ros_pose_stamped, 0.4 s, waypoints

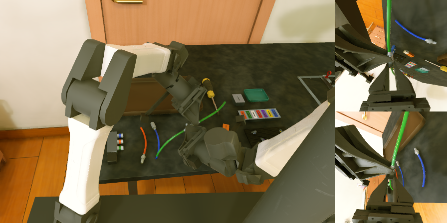R 336 14 126, 74 55 -39, -15 -43 -89, 13. L 352 2 137, -19 -72 -66, 87 19 -45, 12. Camera -144 144 701, 69 -8 -72, -5 -100 6
right_pose: {position: {x: 0.3363, y: 0.0144, z: 0.1257}, orientation: {x: -0.787, y: 0.277, z: -0.310, w: 0.456}}
right_gripper: {position: 0.0129}
left_pose: {position: {x: 0.3521, y: 0.0018, z: 0.1374}, orientation: {x: 0.506, y: 0.759, z: -0.389, w: 0.133}}
left_gripper: {position: 0.0125}

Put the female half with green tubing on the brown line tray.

right_pose: {position: {x: 0.3371, y: 0.0132, z: 0.1264}, orientation: {x: -0.788, y: 0.277, z: -0.308, w: 0.455}}
right_gripper: {position: 0.0081}
left_pose: {position: {x: 0.3529, y: 0.0006, z: 0.1383}, orientation: {x: 0.507, y: 0.756, z: -0.390, w: 0.137}}
left_gripper: {position: 0.0075}
